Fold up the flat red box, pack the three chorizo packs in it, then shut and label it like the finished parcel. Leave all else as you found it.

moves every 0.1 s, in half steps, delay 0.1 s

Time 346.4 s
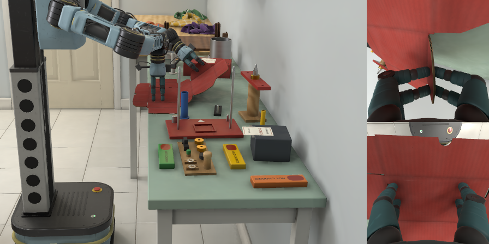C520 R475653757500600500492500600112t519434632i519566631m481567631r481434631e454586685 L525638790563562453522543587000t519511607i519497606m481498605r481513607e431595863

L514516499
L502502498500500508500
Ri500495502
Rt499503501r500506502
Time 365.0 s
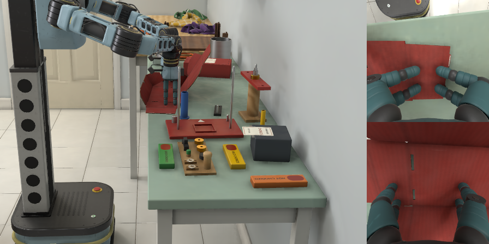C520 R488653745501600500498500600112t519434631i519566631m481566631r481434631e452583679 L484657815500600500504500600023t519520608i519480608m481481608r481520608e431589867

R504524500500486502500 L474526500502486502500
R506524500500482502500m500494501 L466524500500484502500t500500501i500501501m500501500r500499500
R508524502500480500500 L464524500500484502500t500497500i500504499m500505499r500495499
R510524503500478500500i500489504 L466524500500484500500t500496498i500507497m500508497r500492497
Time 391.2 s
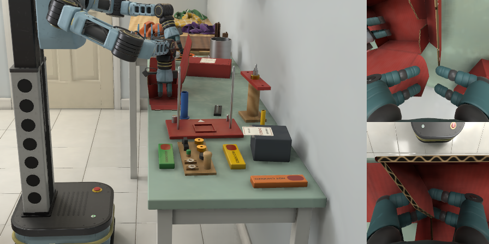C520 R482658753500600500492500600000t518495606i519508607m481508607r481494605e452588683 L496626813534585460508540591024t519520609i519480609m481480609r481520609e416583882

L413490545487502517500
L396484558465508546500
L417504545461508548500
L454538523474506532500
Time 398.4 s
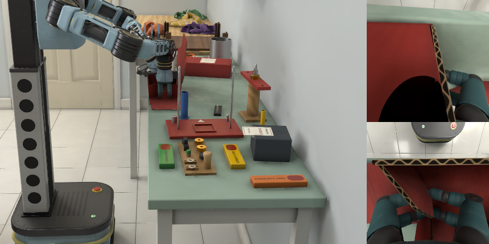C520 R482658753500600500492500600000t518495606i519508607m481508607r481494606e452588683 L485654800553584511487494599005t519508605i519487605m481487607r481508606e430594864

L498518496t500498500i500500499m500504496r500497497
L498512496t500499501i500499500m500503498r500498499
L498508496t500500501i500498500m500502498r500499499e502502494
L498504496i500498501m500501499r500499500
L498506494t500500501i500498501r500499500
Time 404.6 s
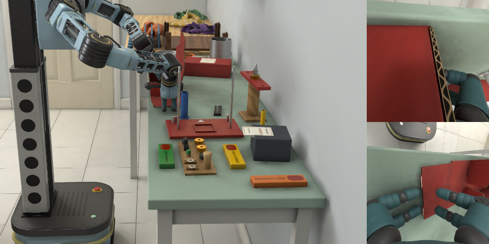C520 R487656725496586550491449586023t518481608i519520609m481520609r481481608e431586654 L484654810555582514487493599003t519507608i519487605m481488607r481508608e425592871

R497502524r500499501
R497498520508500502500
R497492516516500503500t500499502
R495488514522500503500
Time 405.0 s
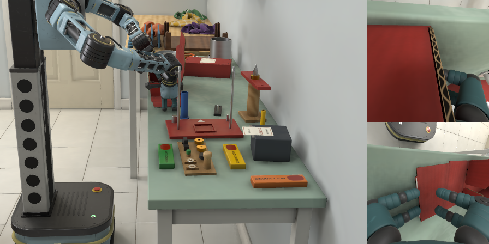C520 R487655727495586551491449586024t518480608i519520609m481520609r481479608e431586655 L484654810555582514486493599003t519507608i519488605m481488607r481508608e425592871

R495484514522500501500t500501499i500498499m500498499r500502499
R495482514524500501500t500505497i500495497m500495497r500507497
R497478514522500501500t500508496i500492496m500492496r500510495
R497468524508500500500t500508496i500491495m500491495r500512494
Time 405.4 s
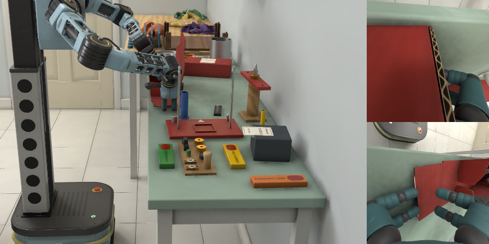C520 R486653728494579561492439578025t518478609i519519608m481518608r481478608e429587654 L484654810555582514486493599003t519507608i519488605m481488607r481508608e425592872

R496456536494500500500t500505498i500494497m500494497r500508497
R493452552484498499500t500503500i500498500m500498500r500505500
R492458564482498499500t500501501i500501503m500501503r500502502e533484518
R492468570
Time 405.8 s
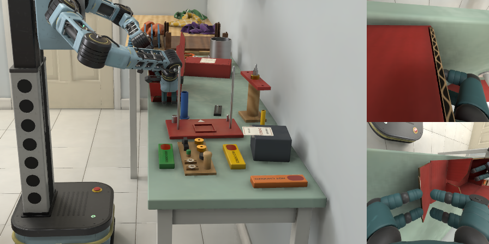C520 R486645733494580560492440580010t518486606i519511604m481511604r481486605e431584655 L484654810555583514486493599003t519507608i519488605m481488607r481508608e425591872

R492476562492500500500
R497474518i500501502m500501502r500499502
R502476472496500500500
R503506444490500499500t500500501i500501501m500501501
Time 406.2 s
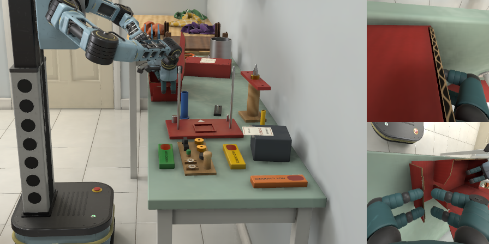C520 R485640740494583555491444583012t518485607i519513607m481512607r481486607e434583656 L484654810555583513486493599003t519507608i519488605m481488607r481508608e425592871

R506542438484500497500i500501501m500501501r500499501
R505566444480500499500t500495501i500507501m500507501r500494501
R505568450480500499500m500507501r500493502
R502546468
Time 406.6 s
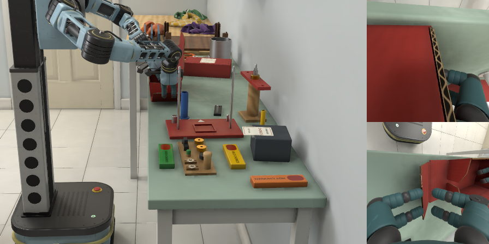C520 R486647729495588548491452587017t518483608i519516609m481516609r481483608e432583655 L484654810555582513487493599003t519507608i519488605m481488607r481508608e425592871

Rr500498500
R500506498
Rr500501500
hold
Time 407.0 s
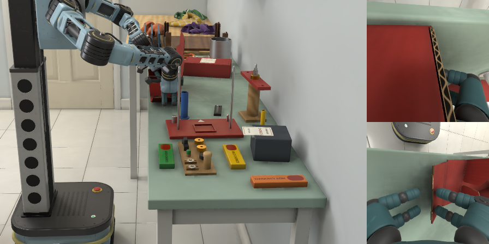C520 R487651726495590544491455589024t518480609i519520609m481520609r481480609e432584655 L484654810555582513487493599003t519507608i519488605m481488607r481508608e425591871

R498500506t500494501i500505501m500506501r500495501
R494496526t500486509i500515509m500515509r500485509
R491492552
R490488570t500490507
R490484573
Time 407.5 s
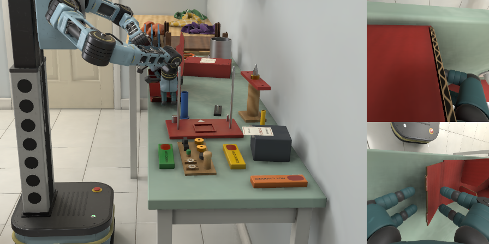C520 R486651729495590544491455589045t519469616i519530615m481530615r481470615e433584656 L484654810555582513487493599003t519507608i519488605m481488607r481508608e425591871

R492478572e530500526
R492466570498500500500m500501500
R494446566494500498500
R494430566492500498500
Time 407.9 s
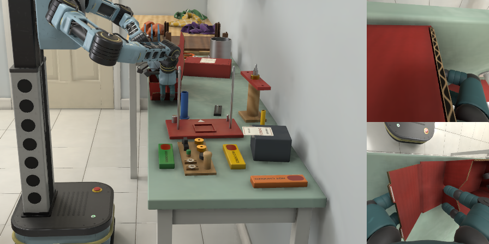C520 R484647742495590544491456589054t518464618i519535618m481534618r481464618e438585661 L484654810555582513487493599003t519507608i519488605m481488607r481508608e425592871

R494430574490500499500
R491442584490500499500t500501499
R490462596492500500500r500501499
R490482602492500500500
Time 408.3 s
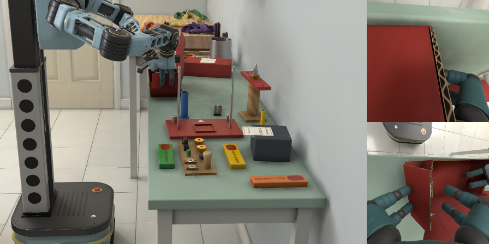C520 R483635756497593538491462592054t518465618i519535618m481535618r481464618e448582671 L484654810555582513487493599003t519507608i519488605m481488607r481508608e425592871

R490508594486500499500
R491528578480500499500e541500589
R495526548
R497510514t500499501
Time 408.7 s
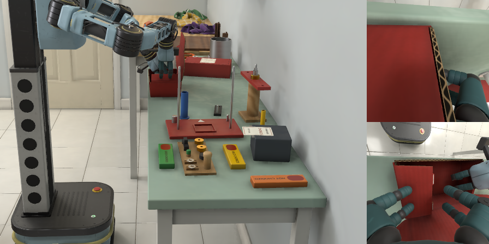C520 R481636771497596528490471595053t518466617i519535618m481535618r481466617e455582686 L484654810555583513487493599003t519507608i519488605m481488607r481508608e425591871

R501474478506500498500
R505444448514500501500r500499501
R507434414520500501500
R511438384520500501500t500499500
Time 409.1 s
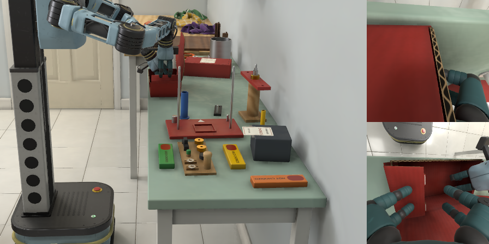C520 R482631767497595531491468594054t518465618i519535618m481535618r481465617e452580677 L484654810555583513487493599003t519507608i519488605m481488607r481508608e425591871

R512452364518500501500
R513470359516500501500
R512504368520498497500
R511534382527498492500
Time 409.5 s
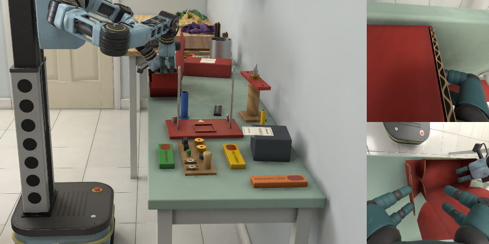C520 R484623744497591542491458590054t518465618i519535618m481535618r481465618e438578658 L484654810555582513487493599003t519507608i519488605m481488607r481508608e425591871

R510556406529498488500
R508562432525500487500
R506544462515500489500
R505522484506500494500
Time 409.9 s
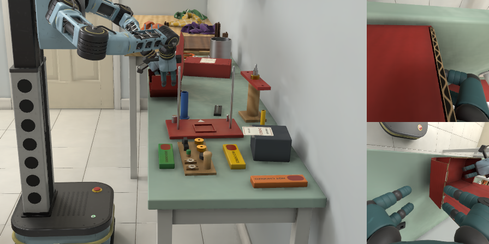C520 R486631730501583556487445582054t518465618i519535618m481535618r481465618e427579650 L484654810555582513487493599003t519507608i519488605m481488607r481508608e425591871

hold
hold
hold
R494502530500502500500t500508494i500493494m500493494r500508494e510498505
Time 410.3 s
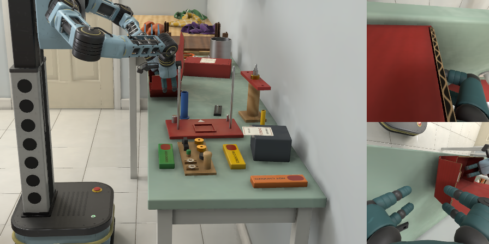C520 R487634728503581558486443581054t518465618i519535618m481535618r481465618e425579649 L484654810555582513487493599003t519507608i519488605m481488607r481508608e425591871

R489508553502502498500t500511491i500489491m500489491r500511491
R490534558502502496500t500511492m500490492r500511492
R495554550500500494500t500509496i500491495m500491495r500509495
R497538556498500496500t500501499i500498499m500498499r500502499
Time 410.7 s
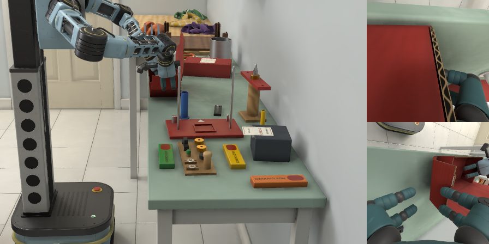C520 R485637735505581559486442580034t518476610i519525610m481525610r481475610e428582652 L484654810555582513487493599003t519507608i519488605m481488607r481508608e425591871

R494504572494502498500t500505497i500492496m500492496r500508496
R493484586490502497500t500509495i500486492m500486492r500513492
R493484590488502497500t500512493i500483489m500483489r500516489
R493494588484502499500t500509495i500488493m500488493r500512493
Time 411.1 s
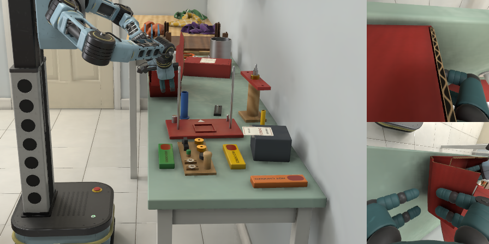C520 R484639748506583556485446583016t518483607i519515605m481515605r481485605e436585658 L484654810555582513487493599003t519507608i519488605m481488607r481508608e425591871

R491508580476504501500t500496503i500509507m500508506r500493506e564506568
R495526556459508487500t500493503i500515510
R498542528444512473500t500491504i500516510r500489507
R498554500431514474500t500490505i500513507
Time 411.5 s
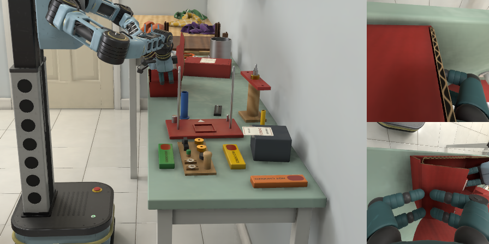C520 R484639759511591540486462591013t518488606i519516607m481516608r481484608e446584670 L484654810555583513487493599003t519507608i519488605m481488608r481508608e425591871

R497568488433516482500t500488505i500507503
R503576482449514477500t500484506i500499499m500501500
R504502500502500500500i500495498m500499500r500501500 L504502500500500500500
R504502500512498505500t501481508i500494498r500501500
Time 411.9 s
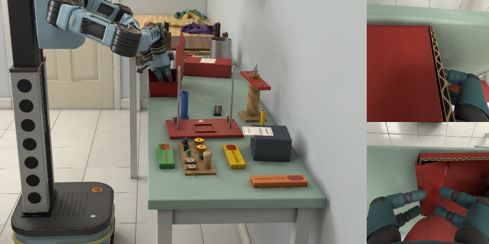C520 R484642759525597504490498599018t517489605i519524611m481520609r481480609e453583681 L484654810554583513487493599003t519507608i519488606m481488608r481507608e426592871

R506504496512498505500t501482507
R503508490t501484506i500498499
Rt501485506
Rt501489506 L500502502
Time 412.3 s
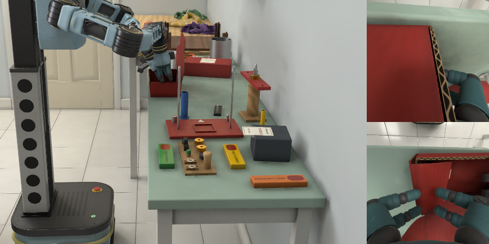C520 R484640759520597510489492599026t518477608i519519610m481519609r481481609e452583680 L484654810553584513487493599003t519507608i519488606m481488607r481507608e426592871

hold
Rt500494506
Rt500496505
Rt500498505
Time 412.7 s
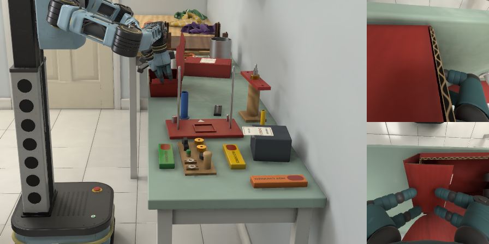C520 R484640759521597510489492599028t519475610i519519609m481519609r481481609e453583680 L484654810553584513487493599003t519507608i519488606m481488607r481507608e426591871

Rt500499505
Rt500501504
Rt500502504
Rt500502504
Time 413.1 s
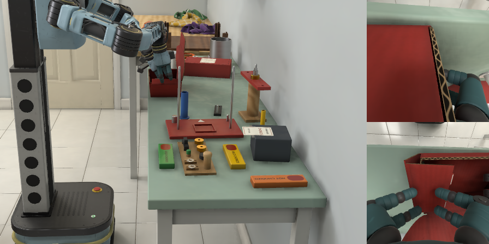C520 R484640758521597510489493599027t519476610i519519609m481519609r481481609e453583680 L484654810553584513487493599003t519507608i519488606m481488607r481507608e425591871

Rt498502503
Rt499502503
Rt500502503
Rt500501503
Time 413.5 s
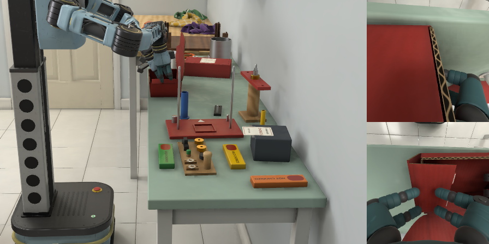C520 R484640759520597510489492599022t518481610i519519609m481519609r481481609e453583680 L484654810553584513487493599003t519507608i519488606m481488607r481507608e425591871

hold
Rt502497503
Rt502495504
Rt501494504
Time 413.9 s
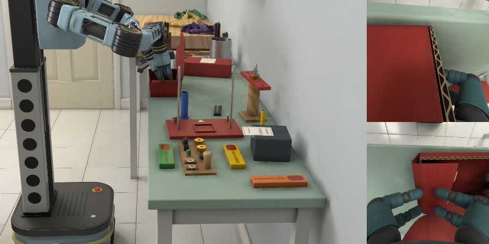C520 R484641759521597510489492599018t518485609i519519609m481519609r481481609e452583680 L484654810553584513487493599003t519507608i519488606m481488607r481507608e425591871

R498506496t500486505i500506501m500506501r500494501 L500504500500500494500t500490492i500512491m500515489r500485487
R499484490500500504500t497479507i500509503m500509503r500491503 L498512500503498488500t500489490i500513489m500516487r500484485
R499458482500500508500t498478507r500491503 L498516500503496484500
R501436476503498510500t498483505 Li500513490m500516486
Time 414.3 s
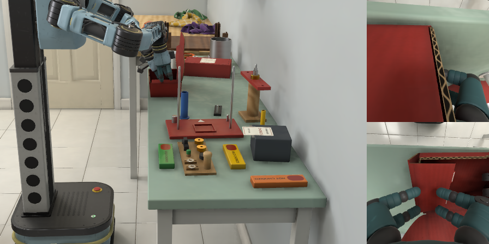C520 R484639758519598510489492599036t519472613i519524611m481524611r481476611e452582679 L484654810555583514486493599003t519507608i519488605m481488607r481507608e425592871

R502432460511496513500t500498500i500503501
R506456428537492512500t501503497 L498518500503500490500
R510486400560490510500t501504496
R511516388570490506500
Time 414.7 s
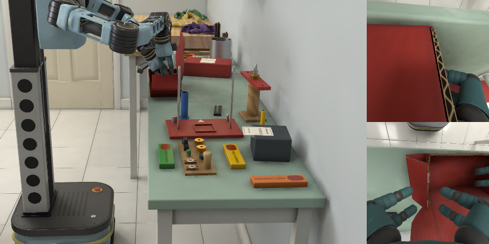C520 R485629750511597523487478597042t518470614i519528612m481527612r481472612e443580664 L484654810554583513486493599003t519507608i519488605m481488607r481507608e425592871

R512536395566492504500t500501499
R511550415554494503500
R510552438538496502500e446502467
R506536464522498499500
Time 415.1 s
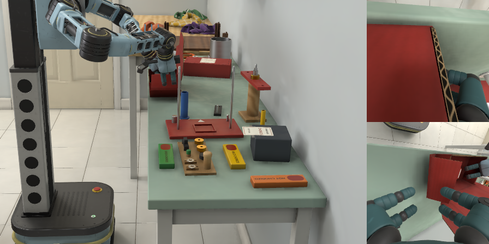C520 R486634735506583555484446583040t519472612i519528612m481528612r481472612e428581651 L484654810555583513486493599003t519507608i519488605m481488607r481507608e425592871

hold
hold
hold
R493522520502500504500
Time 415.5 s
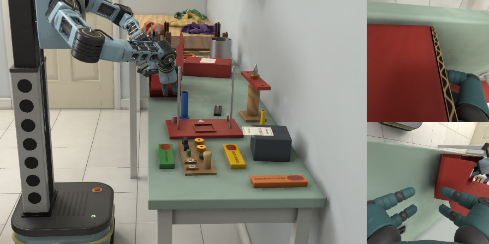C520 R487638730506577563483438577040t519472612i519528612m481528612r481472612e425581649 L484654810555583513486493599003t519507608i519488605m481488607r481507608e425592871

R486540539506500508500
R485546553507500510500
R486536557509500509500
R490518558510500505500
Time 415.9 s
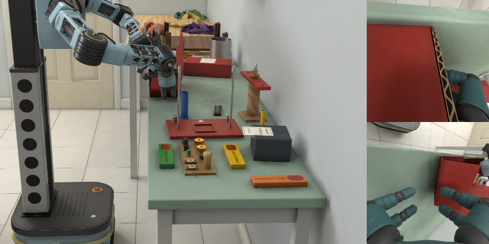C520 R485644737502575566486435575040t519472612i519528612m481528612r481472612e428585653 L484654809554583513486493599003t519507608i519488605m481488607r481507608e425592871

R492502558512500501500
R494488558
R496480558506500498500
R496480558504500500500
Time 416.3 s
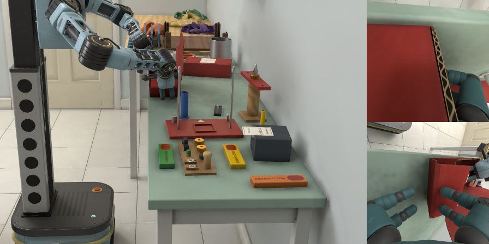C520 R484645746501571570487431571039t519472612i519528612m481528612r481472612e430588655 L484654809555583513486493599003t519507608i519488605m481488607r481507608e425592871

R494486560500500500500
R494500560488500499500i500501501e540498533
R495514556468502494500e551492543
R496528536439508478500
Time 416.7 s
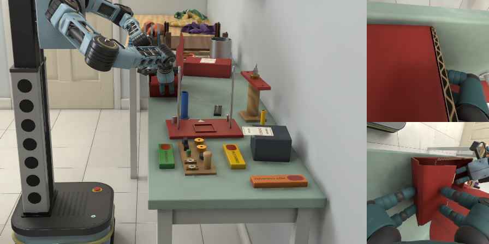C520 R483643756501572570487431571040t519472612i519528612m481528612r481472612e435589660 L484654810554583513486493599003t519507608i519488605m481488607r481507608e425592871

R501534516420516463500
R506522502436516464500i500499499
hold
hold
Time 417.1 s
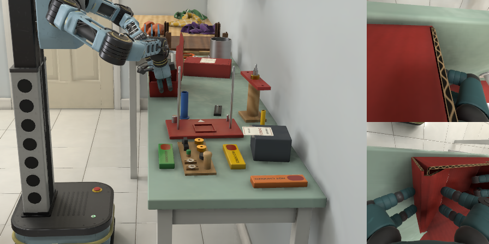C520 R484648760520592535484468593040t519472612i519528612m481528612r481472612e446587670 L484654810554583513486493599003t519507608i519488605m481488607r481507608e425592871

hold
hold
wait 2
R500502498
hold
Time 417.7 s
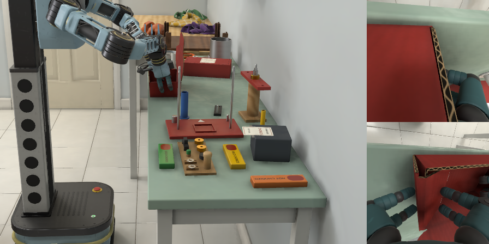C520 R484648760522592533484470594040t519472612i519528612m481528612r481472612e446587671 L484654810554583513486493599003t519507608i519488605m481488607r481507608e425592871

R500502498
R500502498
Ri500500501
hold
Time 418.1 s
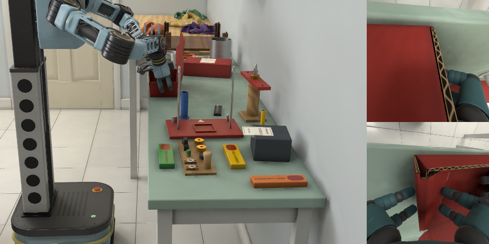C520 R484649760522592533484470594040t519472612i519528612m481528612r481472612e446587671 L484654810554583513486493599003t519507608i519488605m481488607r481507608e425592871

hold
R504504498490502493500t500508497m500493497r500508497
R506508496483504489500t500504499i500494498m500495498r500506498
R508512496477506485500
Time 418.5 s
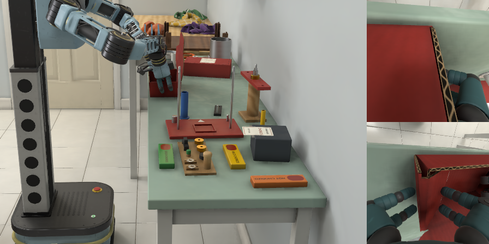C520 R484649759524592530484473595037t519476611i519529613m481525611r481475611e447587672 L484654810554583513486493599003t519507608i519488605m481488607r481507608e425592871

R508512494477508483500t500503497i500491494m500494496r500505496
R508512494477508483500t500504497i500492495r500505497
R508512493479508483500t500504497m500495497r500504497
R508512493481508485500t500503498i500494497m500496498r500504498
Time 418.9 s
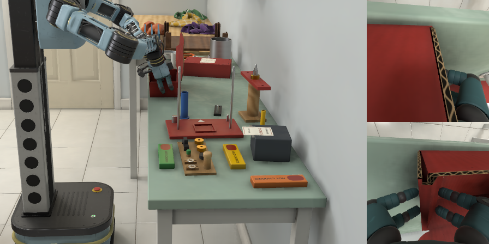C520 R486651758534593516487488598026t519479608i519522609m481519607r481481608e449588677 L484654810554583513486493599003t519507608i519488605m481488607r481507608e425592871

R510510493483508485500t500503499i500494498m500496499r500504498
R510510493483508485500t500499502i500500502m500502503r500498502
R508510493485508483500m500504503
R506510492i500501503m500504502
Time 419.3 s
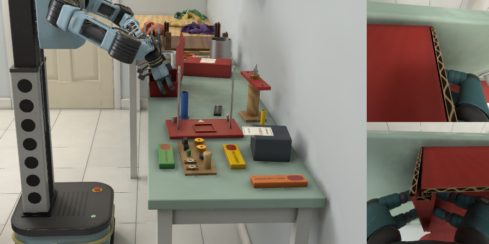C520 R488652757543590504491500600022t519481608i519520608m481517608r481483607e451589681 L484654810554583513486493599003t519507608i519488605m481488607r481507608e425592871

R504508494494502494500t500499500
hold
hold
Ri500497501
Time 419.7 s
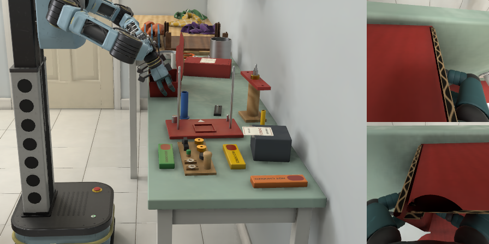C520 R489653757547588501493503600026t519480609i519522609m481520609r481480609e451589682 L484654810554583513486493599003t519507608i519488605m481488607r481507608e425592871

Rt500505500i500499500m500495500r500505500
hold
Rt500505500i500499500m500495500r500505500
Rt500505500i500499500m500501500r500505500
R500504494t500505500r500505500
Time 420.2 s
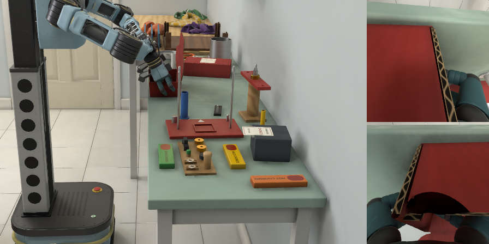C520 R489653757547588500493503600022t519484609i519522609m481517609r481484609e451589682 L484654810554583513486493599003t519507608i519488605m481488607r481507608e425592871

Rt500503500r500501500
Rt500504497i500490496m500490495r500507495
Rt500508493i500482489m500482488r500513489
Rt500511489i500477483m500478482r500518483
